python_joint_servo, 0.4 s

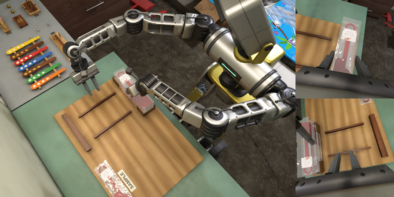R joints 90 45 -91 46 -59 90 -92, 556 -333 119, -3 50 -86, 100 5 0, 28. L joints 95 -15 -105 69 -75 47 -8, 391 -255 84, 1 -50 -87, -100 -3 0, 61. Torso joints 352. Base. Camera 713 214 1065, -31 -35 -88, -80 60 4
right.servo_j([1.569, 0.794, -1.595, 0.804, -1.026, 1.575, -1.611])
right.gripper.move(0.028)
left.servo_j([1.659, -0.265, -1.824, 1.205, -1.317, 0.823, -0.141])
left.gripper.move(0.061)
torso.move(0.352)
base.move(0.000, 0.000, 0.000)

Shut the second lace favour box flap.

right.servo_j([1.568, 0.793, -1.594, 0.800, -1.026, 1.576, -1.613])
left.servo_j([1.650, -0.276, -1.822, 1.188, -1.315, 0.824, -0.158])
left.gripper.move(0.059)
